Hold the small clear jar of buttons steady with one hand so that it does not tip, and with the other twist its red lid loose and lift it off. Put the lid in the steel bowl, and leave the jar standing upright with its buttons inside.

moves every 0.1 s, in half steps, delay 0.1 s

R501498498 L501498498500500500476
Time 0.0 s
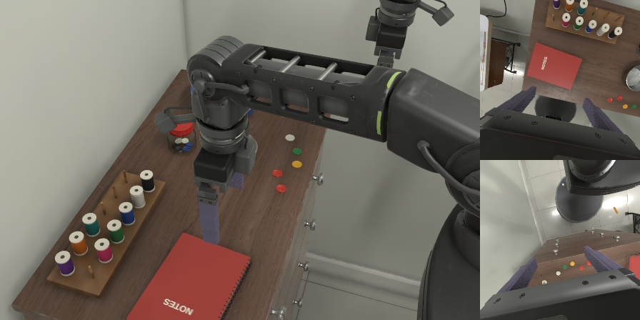C544 R571652461500600500469500405110e645578420 L495659386500600500531500595110e565585338

R501498498500510500500 L500500506502502501500
R503498497500524500500 L498506517503502505500
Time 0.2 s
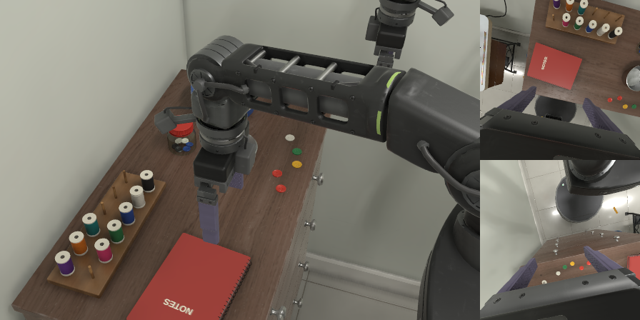C544 R571652461500600500468500405110e645578420 L495659386500600500531500595110e565585338

R503498497500542500500 L494512537508506512500
R503498497500560500500 L487520560511510518500
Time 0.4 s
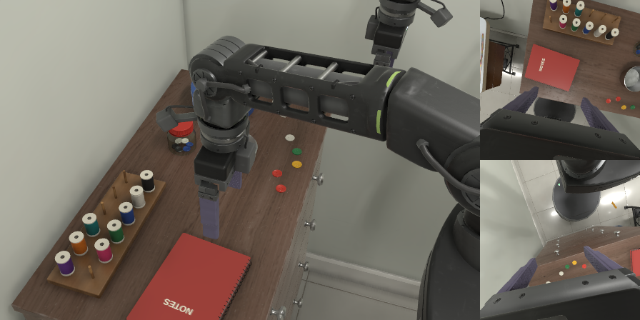C544 R571652461500600500457500410110e645578420 L494660389497600502532499595096e565585338

R501500498500568500500 L482526579514512523500
R501500498500570500500 L480530594516514527500
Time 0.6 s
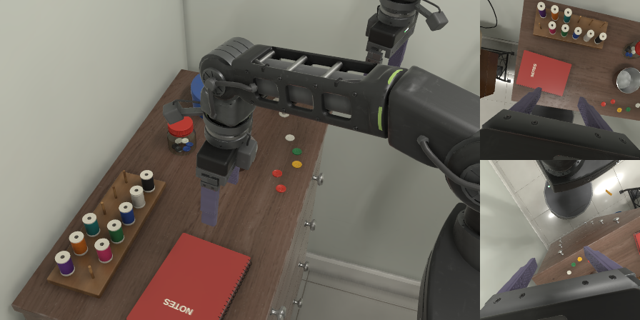C544 R571652461500600500431500428110e644577419 L492664399488599508538497593086e566586341

R501498498502570501500 L479532601516516530500
R503498497502570501500 L478530602518516531500
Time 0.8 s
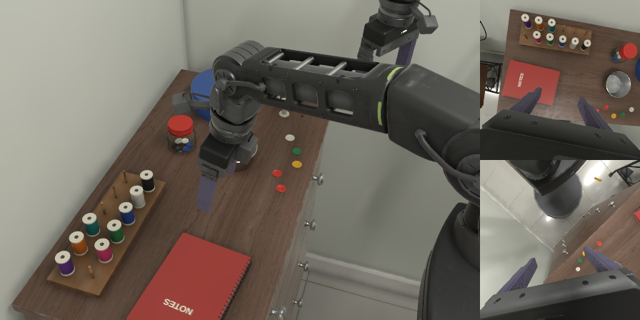C544 R571652461500600500414500449110e643577417 L490668411478596515544496590086e566587345

R503498497500572500500 L479530604521516531500
R503498497500570500500 L481530602521518531500
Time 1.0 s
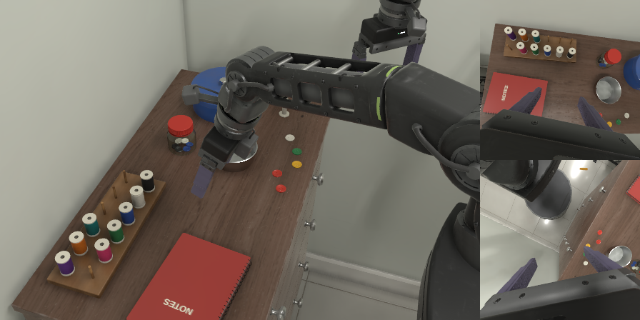C544 R571652461500600500403500475110e642577416 L487671422469592523550495587086e567588349

R501498498500570500500e487496481 L479530601519518530500
R501498498500570500500 L481528602519516530500
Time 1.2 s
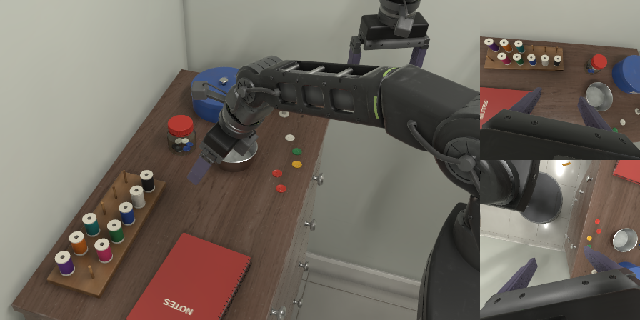C544 R571653461500600500400500495110e642577415 L485674431463588530554495584086e567589351

R501498498500570500500 L479528604521516531500
R503498497499570502500 L481528602521516531500
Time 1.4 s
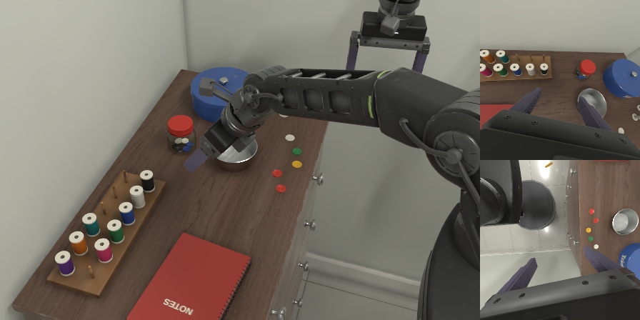C544 R571653461500600500404500529110e640576413 L482678445454579540561496579086e567595359

R503498497500570503500 L481526595518516528500
R503498497500570500500 L485522585516514527500
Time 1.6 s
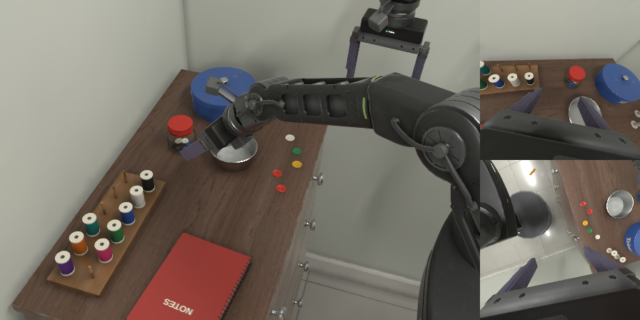C544 R571652462499600500416500554110e639576410 L480682457449571548566498575086e566600365

R501498496500560500500 L490516563513510522500
R501498498500546500500 L494508540510506513500
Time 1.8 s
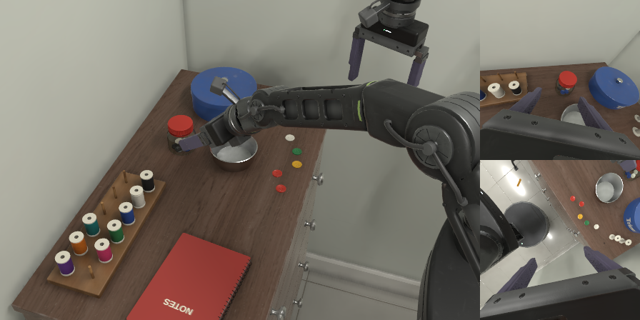C544 R571652461500600500432500573110e637576409 L479684464445565553569500572086e567604370

R501498496500528500500 L496502520506504508500
hold
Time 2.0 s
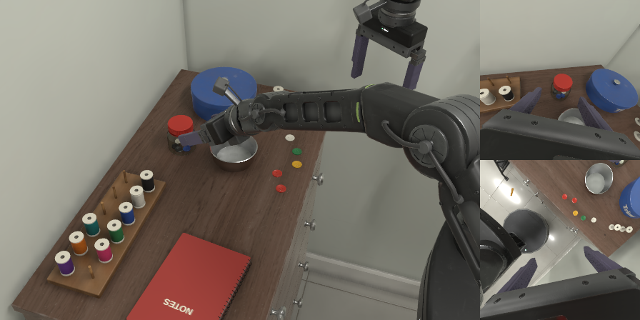C544 R571652461500600500440500580110e637576408 L479684467444562555570500571086e567605371

hold
hold
